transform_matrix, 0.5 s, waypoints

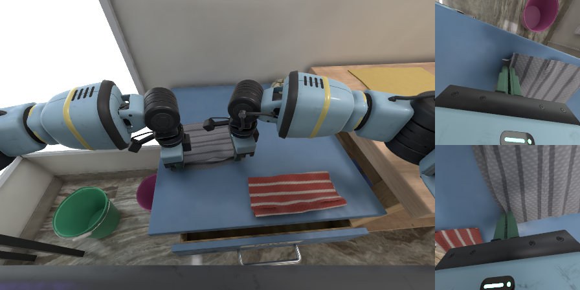R 505 -62 134, 0 0 -100, 99 16 0, 2. L 475 114 134, 0 0 -100, 99 17 0, 2. Base. Head 0 52. Camera 205 0 572, 62 0 -79, 0 -100 0
right matrix: -0.164 0.986 0.003 0.505 0.986 0.164 0.000 -0.062 -0.001 0.003 -1.000 0.134; gripper: 0.002
left matrix: -0.168 0.986 -0.005 0.475 0.986 0.168 -0.003 0.114 -0.002 -0.005 -1.000 0.134; gripper: 0.002
base: 0.000 0.000 0.000
head: 0.000 0.906

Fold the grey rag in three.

right matrix: -0.164 0.986 0.003 0.509 0.986 0.164 0.000 -0.062 0.000 0.003 -1.000 0.133; gripper: 0.003
left matrix: -0.169 0.986 -0.005 0.479 0.986 0.169 -0.003 0.115 -0.002 -0.005 -1.000 0.133; gripper: 0.004
